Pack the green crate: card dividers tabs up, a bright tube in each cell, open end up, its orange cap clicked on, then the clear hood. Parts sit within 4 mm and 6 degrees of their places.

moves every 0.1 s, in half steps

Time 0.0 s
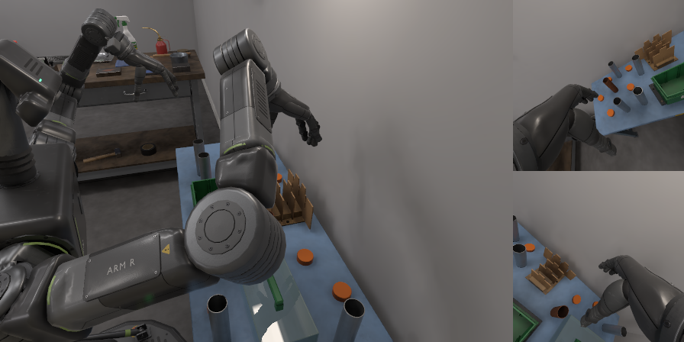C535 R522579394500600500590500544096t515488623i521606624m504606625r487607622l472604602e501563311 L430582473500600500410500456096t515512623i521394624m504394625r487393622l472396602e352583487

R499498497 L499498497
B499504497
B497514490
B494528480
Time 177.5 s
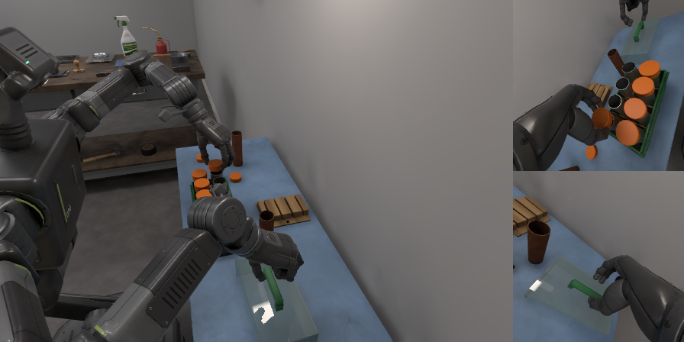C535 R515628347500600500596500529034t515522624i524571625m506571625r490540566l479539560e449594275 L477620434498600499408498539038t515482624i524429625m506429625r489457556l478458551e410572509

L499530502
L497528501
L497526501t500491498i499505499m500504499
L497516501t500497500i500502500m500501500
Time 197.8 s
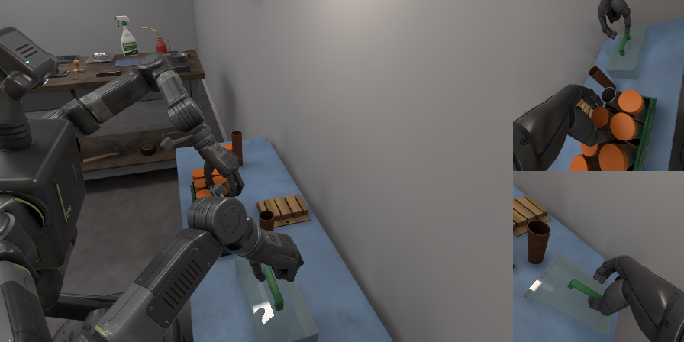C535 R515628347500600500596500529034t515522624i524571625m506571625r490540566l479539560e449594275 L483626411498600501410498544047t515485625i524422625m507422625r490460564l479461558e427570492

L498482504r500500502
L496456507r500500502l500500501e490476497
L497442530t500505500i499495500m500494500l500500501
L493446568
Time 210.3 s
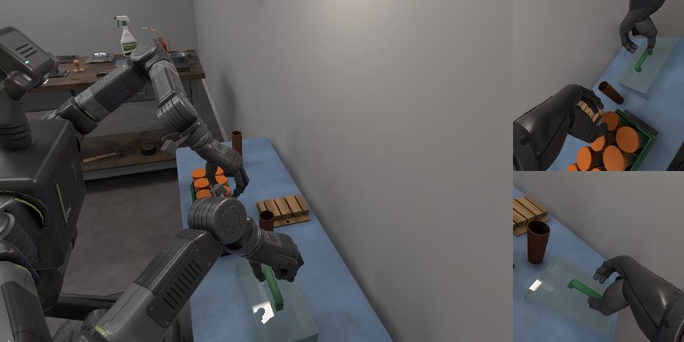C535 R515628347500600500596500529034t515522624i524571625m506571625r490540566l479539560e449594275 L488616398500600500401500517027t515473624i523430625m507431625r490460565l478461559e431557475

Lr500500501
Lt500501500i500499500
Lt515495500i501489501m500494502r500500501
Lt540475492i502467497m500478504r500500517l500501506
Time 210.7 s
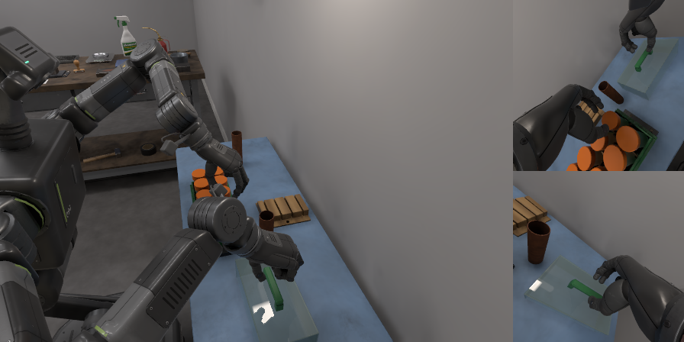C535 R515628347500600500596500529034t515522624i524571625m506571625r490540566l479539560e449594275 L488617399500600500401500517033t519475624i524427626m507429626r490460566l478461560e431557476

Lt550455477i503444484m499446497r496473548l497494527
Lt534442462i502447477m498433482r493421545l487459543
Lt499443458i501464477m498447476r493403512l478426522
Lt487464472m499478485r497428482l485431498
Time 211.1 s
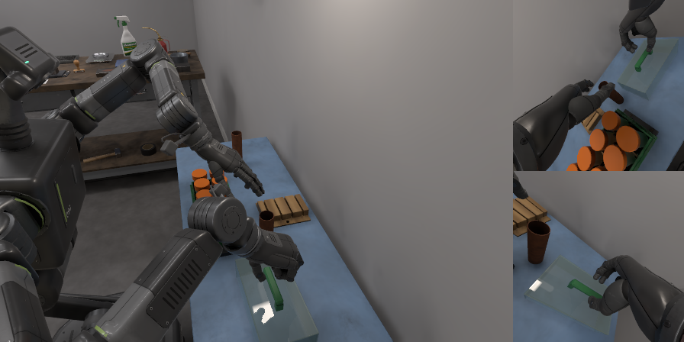C535 R515628347500600500596500529034t515522624i524571625m506571625r490540566l479539560e449594275 L488617399500600500401500517038t570413587i527364604m505357613r483387619l462420605e431557476

Lt491486490i499496496m499492492r500479489l497460483
Lt497500501i496511510m499503502r501498498l501490492
Lt498514510i491539525m499539518r501525514l502503502
Lt489527512i492572526m500587506r504567510l506539515
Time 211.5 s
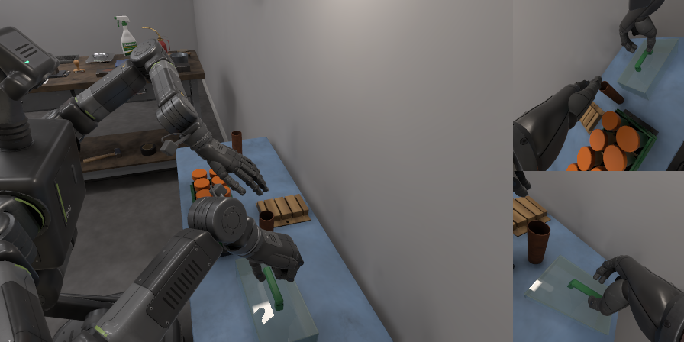C535 R515628347500600500596500529034t515522624i524571625m506571625r490540566l479539560e449594275 L488617399500600500401500517019t557403581i522374613m504364616r483370610l460384591e431557476

Lt478539506i495571513m502591468r506589475l515572496
Lt469541495i499552499m503556450r505565451l515567467
Lt478529493i501524496m502517465r503525455l504536459
Lt488514495i501508498l505507474
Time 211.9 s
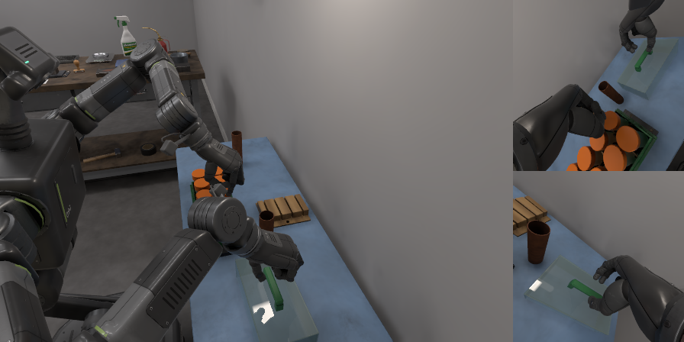C535 R515628347500600500596500529034t515522624i524571625m506571625r490540566l479539560e449594275 L488617399500600500401500517000t528450583i517448626m506455578r490460573l475462569e431557476

Lt495505498i500503499m500501497r500500493l503499491
L497500501t499502499i500503499
L497512501499500502500t498502499m500500499
L497526501
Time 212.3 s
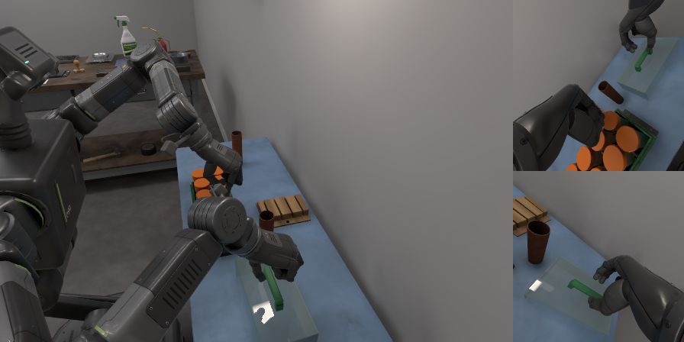C535 R515628347500600500596500529034t515522624i524571625m506571625r490540566l479539560e449594275 L488617399500600500401500517000t523455581i517452625m506456575r490460566l477461560e431557476

L497534501e507510499
L497534501t499500500
L497530501i500499500
L496530503
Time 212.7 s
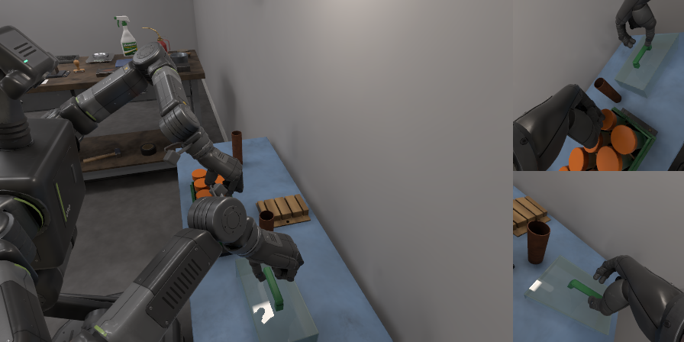C535 R515628347500600500596500529034t515522624i524571625m506571625r490540566l479539560e449594275 L488623398500600500401501517000t521456580i518455624m506456574r490460566l478461560e433559475

L495530502i500498501
L494528504i499496502
Li499494502
Li499494502
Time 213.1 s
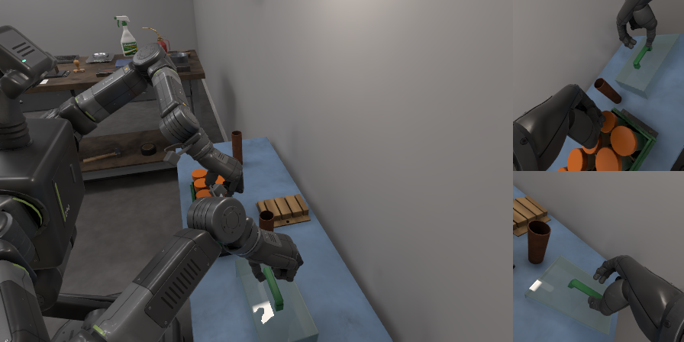C535 R515628347500600500596500529034t515522624i524571625m506571625r490540566l479539560e449594275 L488623398501600499401502517000t521456580i519460621m506456574r490460566l478461560e433560476

Li498489504
Li497487505
L492510503i497484506
L492488503i497483506
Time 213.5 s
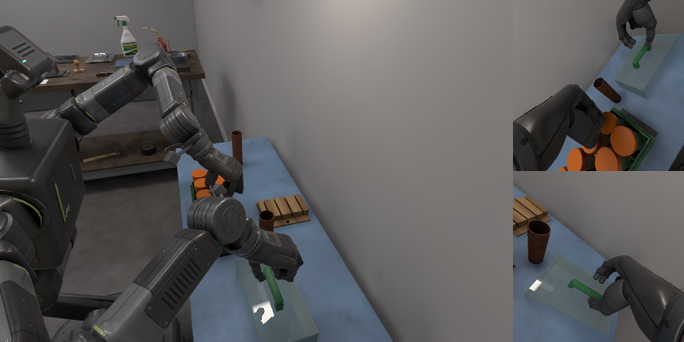C535 R515628347500600500596500529034t515522624i524571625m506571625r490540566l479539560e449594275 L488623398500600499401500517000t521456580i519459621m506456574r490460566l478461560e433560476

L468480498i497484505
L436480489e482470500
L425492485i500503500e484472497
L441510489i501507499
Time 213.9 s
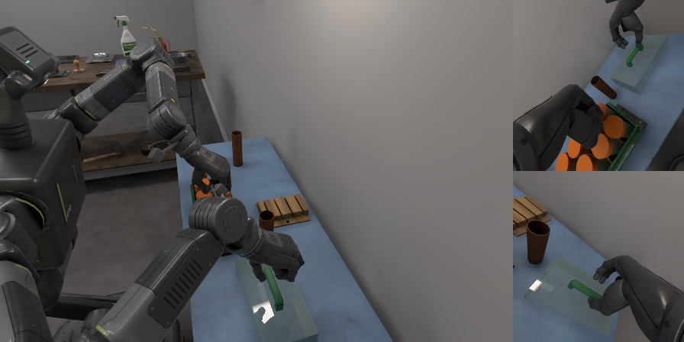C535 R515628347500600500596500529034t515522624i524571625m506571625r490540566l479539560e449594275 L479621397500600500402500517000t521456580i516445626m506456574r490460566l478461560e430555476

L469526496i501507498
L489534499
L496532503
L495530502i500499500
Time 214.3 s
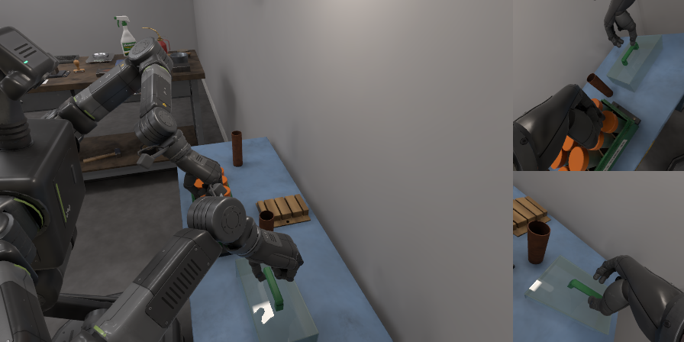C535 R515628347500600500596500529034t515522624i524571625m506571625r490540566l479539560e449594275 L476623396502600499401502517000t521456580i518455623m506456574r490460566l478461560e431556476

Li499496501
Li499495502
hold
L491528505i499493502
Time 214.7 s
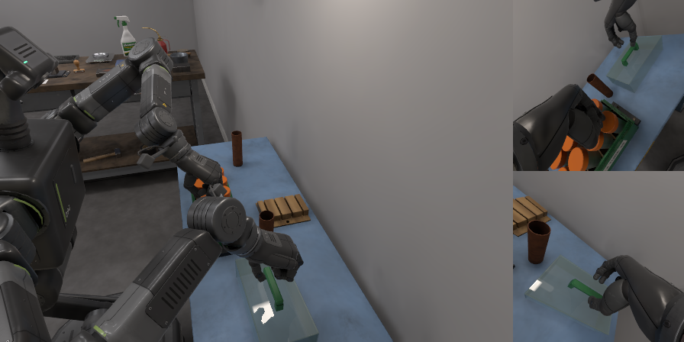C535 R515628347500600500596500529034t515522624i524571625m506571625r490540566l479539560e449594275 L476623395502600499401502517000t521457580i518456623m506456574r490460566l478461560e431556476

L491512505i499495502
L492492507
L488484530i499495501
L482482560e467494549
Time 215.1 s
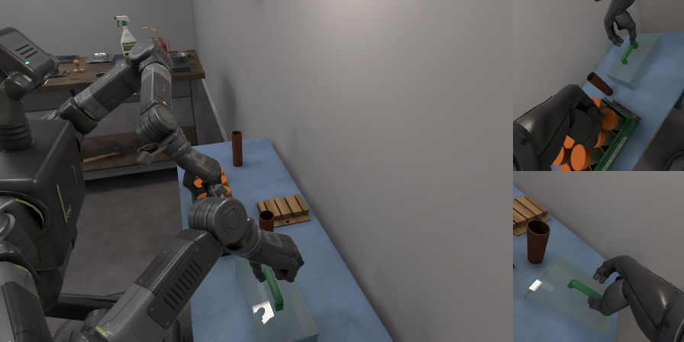C535 R515628346500600500596500529034t515522624i524571625m506571625r490540566l479539560e449594275 L475622397500600500401500517000t521456580i517451625m506456574r490460566l478461560e429556477

L479494565i500501500e465496554
L483512548i501503499
L491528522
L498532508i500501500
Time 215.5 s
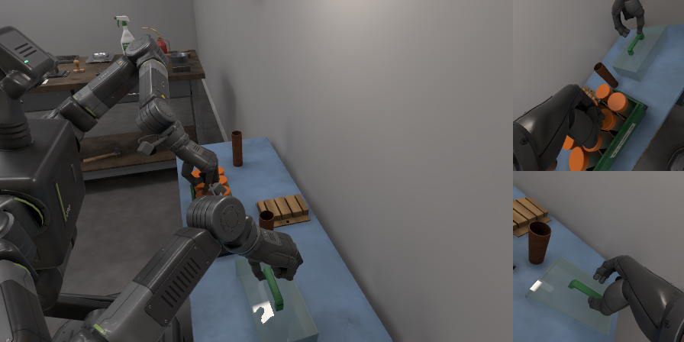C535 R515628347500600499596500529034t515522624i524571625m506571625r490540566l479539560e449594275 L472622407500600500401500517000t521456580i518453624m506456574r490460566l478461560e425556486

L496530503i499499501
L494528504i499497501
Li499494502
hold
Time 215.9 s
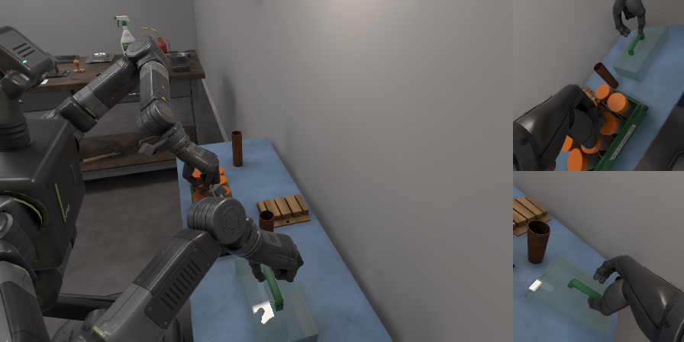C535 R515628347500600500596500529034t515522624i524571625m506571625r490540566l479539560e449594275 L473623407501600499401501517000t521456580i519463620m506456574r490460566l478461560e425557486

Li498488505
L492520503i497486506
L492502503i497485507
L498482504i497484507
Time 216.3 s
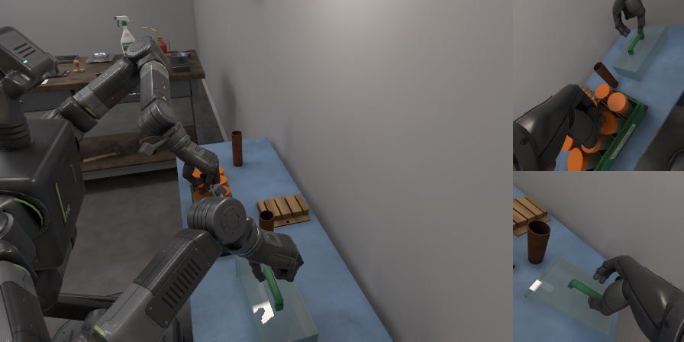C535 R515628347500600500596500529034t515522624i524571625m506571625r490540566l479539560e449594275 L472623407500600499401500517000t521456580i518458622m506456574r490460566l478461560e425557486

L529480514i497487504
L560482523i499492502e504506502
L559500525i500502499e510514498
L541514516i501507498e512516499
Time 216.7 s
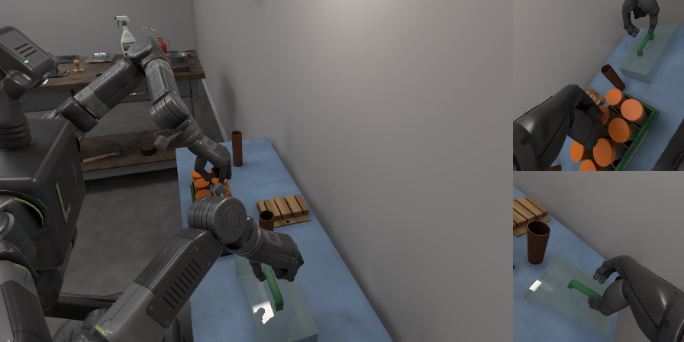C535 R515628347500600500596500529034t515522624i524571625m506571625r490540566l479539560e449594275 L481621410499600500401499517000t521456580i516446626m506456574r490460566l478461560e425558487

L520528510i501507498e512518499
L507532504i500499501
L496532503i500498501
hold
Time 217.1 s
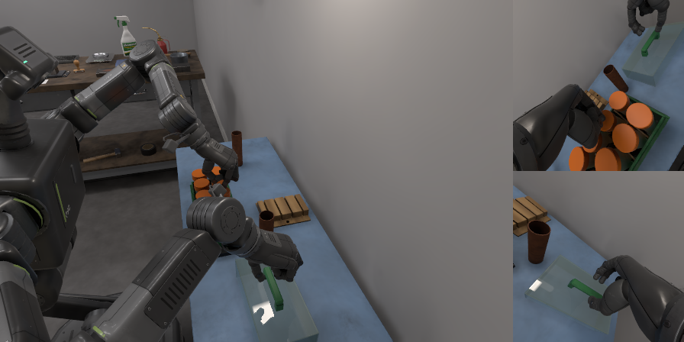C535 R515628346500600500596500529034t515522624i524571625m506571625r490540566l479539560e449594275 L485623411501600499402501517000t521456580i518457622m506456574r490460566l478461560e426560487

hold
Li498492503
hold
L491516505i498489504
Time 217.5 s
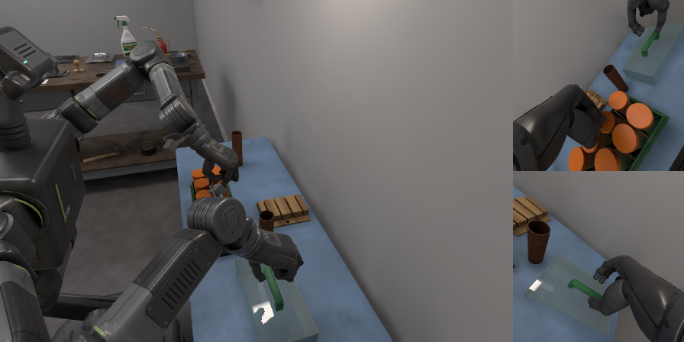C535 R515628347500600500596500529034t515522624i524571625m506571625r490540566l479539560e449594275 L485623411501600499402501517000t521456580i519460621m506456574r490460566l478461560e426560487

L491494505i498488504
L488482521i497487504
L483480554i498491503
L479488570i500499501e456502554
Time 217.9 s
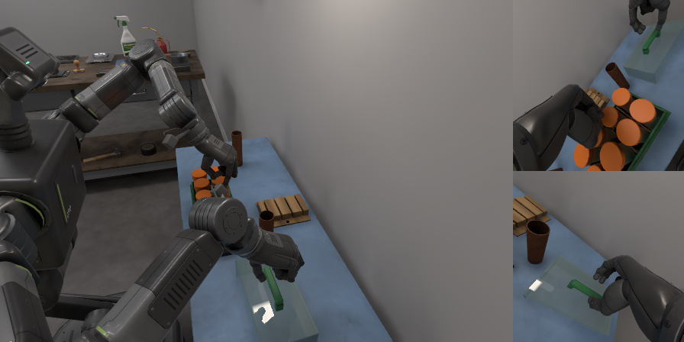C535 R516628347500600500596500529034t515522624i524571625m506571625r490540566l479539560e449594275 L483621415499600500401499517000t521456580i516447626m506456574r490460566l478461560e423560490

L479506561
L487520536i501506498
L496532513
L498534504i500502500
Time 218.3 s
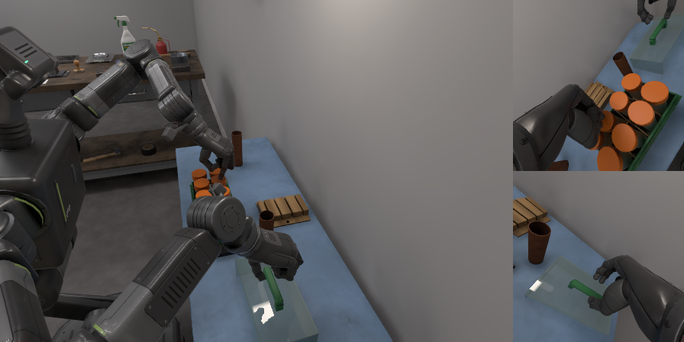C535 R515628347500600500596500529034t515522624i524571625m506571625r490540566l479539560e449594275 L481622423501600499402501517000t521456580i517453624m506456574r490460566l478461560e419562497

L495532502i499498501
Li499496502
hold
Li499496501
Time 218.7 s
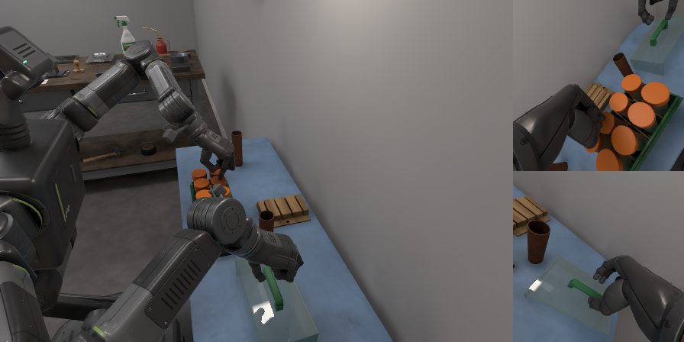C535 R515628346500600500596500529034t515522624i524571625m506571625r490540566l479539560e449594275 L482623423502600499402502517000t521456580i518456623m506456574r490460566l478461560e419562497

Li499495502
L491524505
L491506505i499492503
L486486502i498491503
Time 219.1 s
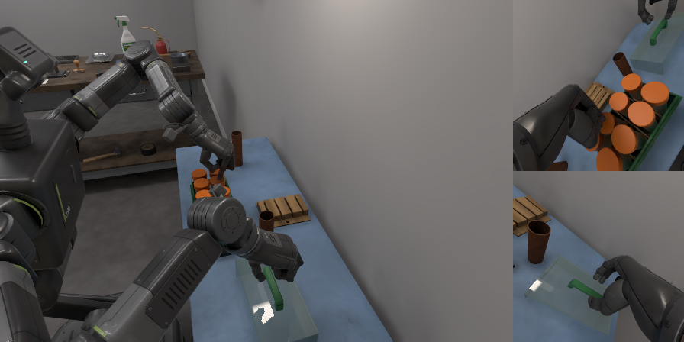C535 R515628347500600500596500529034t515522624i524571625m506571625r490540566l479539560e449594275 L481623423501600499402501517000t521456580i518455624m506456574r490460566l478461560e419562497

L459482493i499492502e487480498
L433482483i499494502e480472499
L432498480i500498501
L453514486i500501500
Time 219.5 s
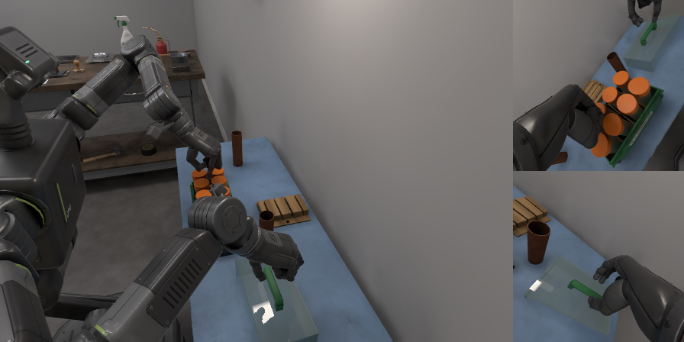C535 R515628347500600500596500529034t515522624i524571625m506571625r490540566l479539560e449594275 L471621421500600500401500517000t521456580i517450625m506456574r490460566l478461560e416558498

L478530494
L493534501
L495530502
L492528503i500498501
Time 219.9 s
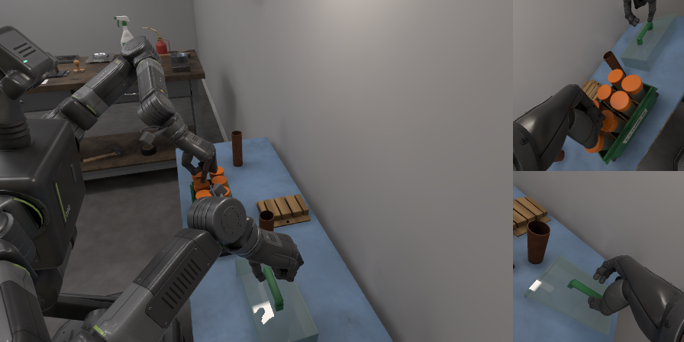C535 R515628347500600500596500529034t515522624i524571625m506571625r490540566l479539560e449594275 L469623420502600499401502517000t521456580i518455624m506456574r490460566l478461560e416559498

L492528503
hold
Li499495502
hold
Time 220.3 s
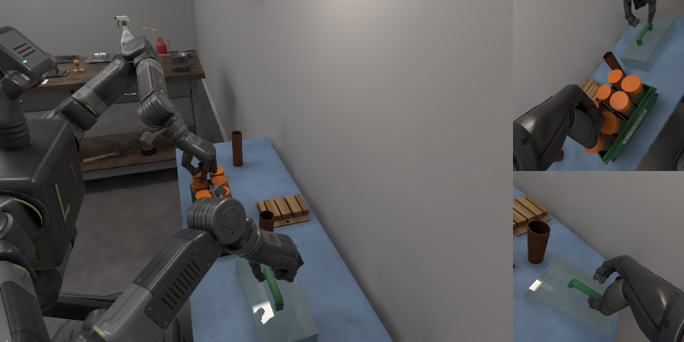C535 R515628346500600500596500529034t515522624i524571625m506571625r490540566l479539560e449594275 L469623420502600499401502517000t521456580i518458622m506456574r490460566l478461560e416559498

L491512505i498493503
L492492507i498492503
L488482530i498491503
L480482559i499494502e448502543
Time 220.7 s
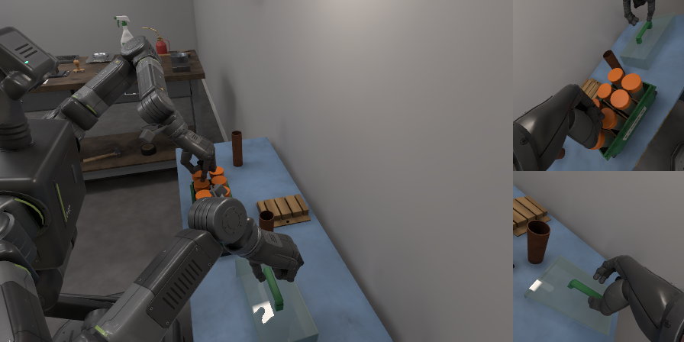C535 R515628347500600500596500529034t515522624i524571625m506571625r490540566l479539560e449594275 L468622422499600500401499517000t521456580i517450625m506456574r490460566l478461560e415559499

L476494566i500501500
L479510552
L489524526i501503499
L497534510
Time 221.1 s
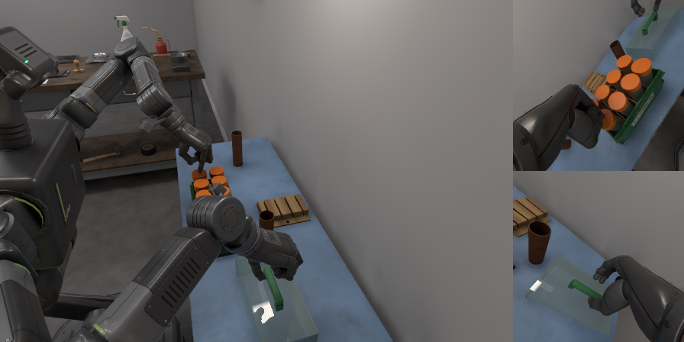C535 R515628347500600499596500529034t515522624i524571625m506571625r490540566l479539560e449594275 L465622432500600500402500517000t521456580i517452625m506456574r490460566l478461560e406562507

L498532504i500501500
hold
Li499495502
Li499496502
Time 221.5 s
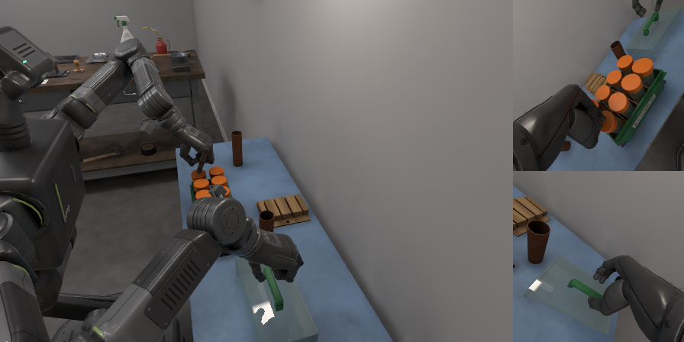C535 R515628346500600500596500529034t515522624i524571625m506571625r490540566l479539560e449594275 L466623432502600499402502517000t521456580i518457623m506456574r490460566l478461560e406563508

hold
Li499494502
L492518503
L492496503i498490504
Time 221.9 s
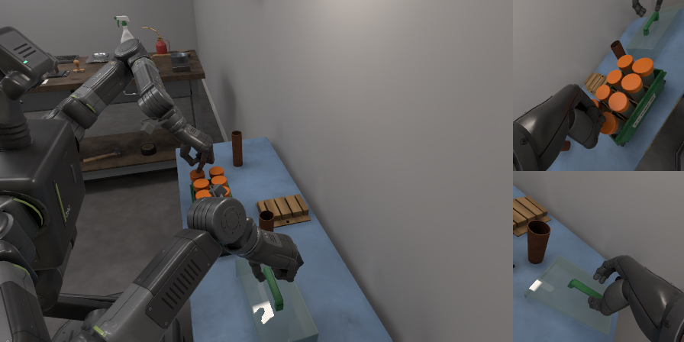C535 R515628347500600500596500529034t515522624i524571625m506571625r490540566l479539560e449594275 L466623432501600499401501517000t521456580i519459621m506456574r490460566l478461560e406563508

L508482506i498490504
L544480515i498492503e509492491
L565488518i500498500e519496485
L556506517i500502499
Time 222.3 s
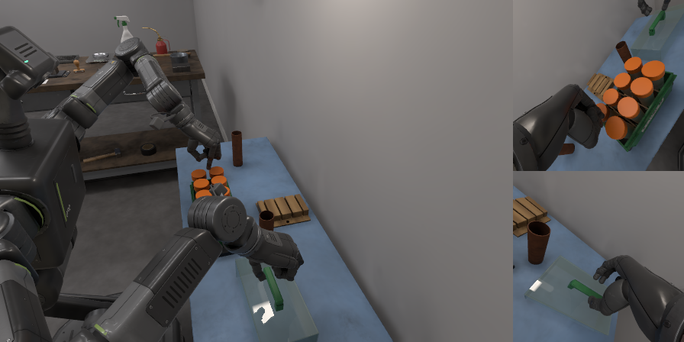C535 R515628347500600500596500529034t515522624i524571625m506571625r490540566l479539560e449594275 L473620434499600500401499517000t521456580i517450625m506456574r490460566l478461560e408562506

L535520510
L515528505
L504528502i500498501
L496528503i500497501
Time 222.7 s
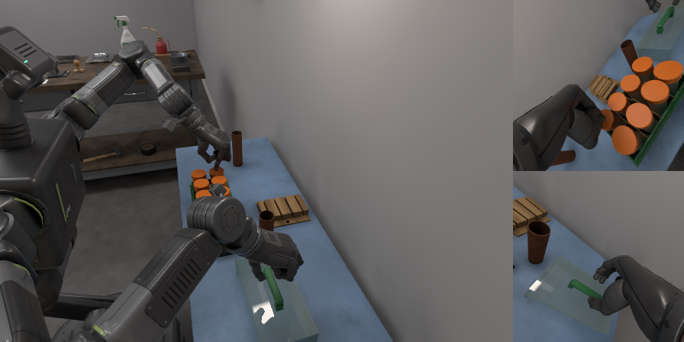C535 R515628347500600500596500529034t515522624i524571625m506571625r490540566l479539560e449594275 L478623435501600500402501517000t521457581i518458623m506456574r490460566l478461560e410564506

hold
Li499494502
Li498488505
Li497484507
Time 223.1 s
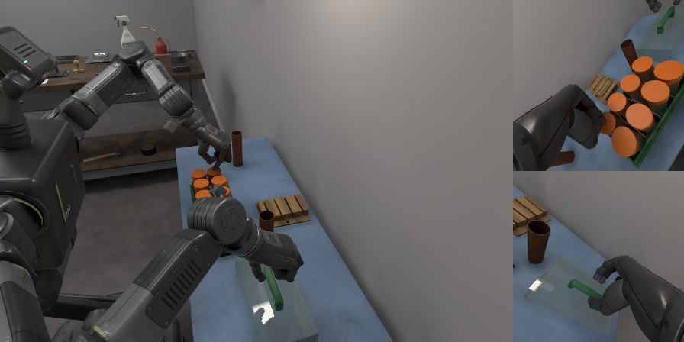C535 R515628346500600500596500529034t515522624i524571625m506571625r490540566l479539560e449594275 L478624435501600499402501517000t521456580i520464619m506456574r490460566l478461560e410565506

L491522505i496483507
L491526505i496483506
Li497485505
L494530504i497487504
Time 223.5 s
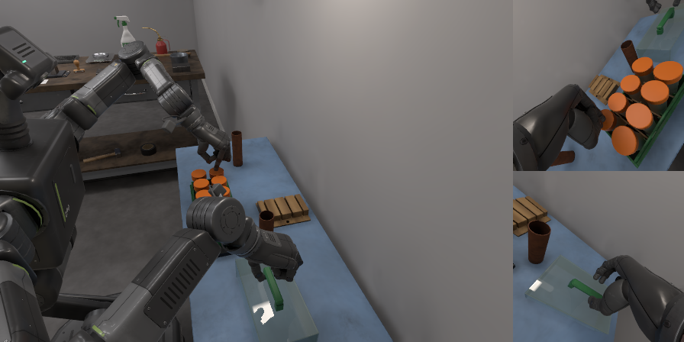C535 R515628347500600500596500529034t515522624i524571625m506571625r490540566l479539560e449594275 L478623435501600499402501517000t521457581i518457623m506456574r490460566l478461560e410564506

Li497487504
Li497484505
Li496481505
L494528504i496480505
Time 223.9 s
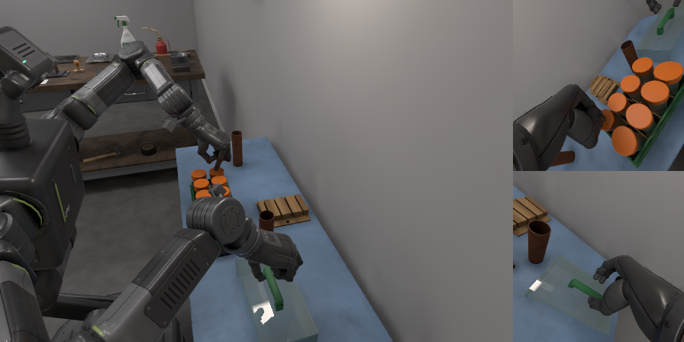C535 R515628347500600500596500529034t515522624i524571625m506571625r490540566l479539560e449594275 L478623435501600499402501517000t521456580i518457623m506456574r490460566l478461560e410564506

L494506504
L495480506
L492444521i497483504
L483414539500496500500i499496501e453472515
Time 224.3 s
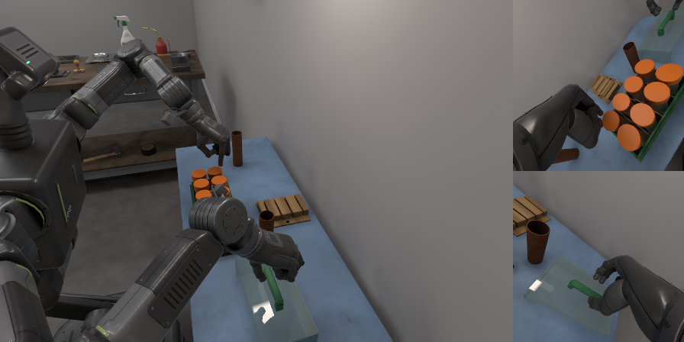C535 R516628347500600500596500529034t515522624i524571625m506571625r490540566l479539560e449594275 L477616437499600500401499517000t521456580i515440628m506456574r490460566l478461560e408563506

L467418566501494498500i501507498e432482529
L457444588501492498500i501508498e419504543
L454466602500490500500i501506498
L456478608499490502500i501504499
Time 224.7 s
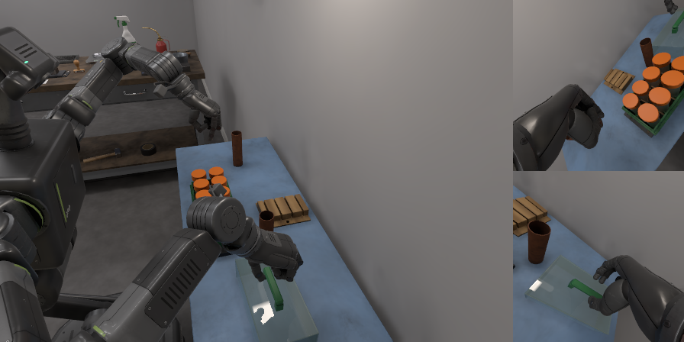C535 R515628347500600500596500529034t515522624i524571625m506571625r490540566l479539560e449594275 L469606455500600500401500511000t521456580i517449625m506456574r490460566l478461560e393563514

L456480608501490503500i500502500
L452480608502490501500i500502500
L452480606500490500500i500502499e417542528
L454484602500490500500e423538520
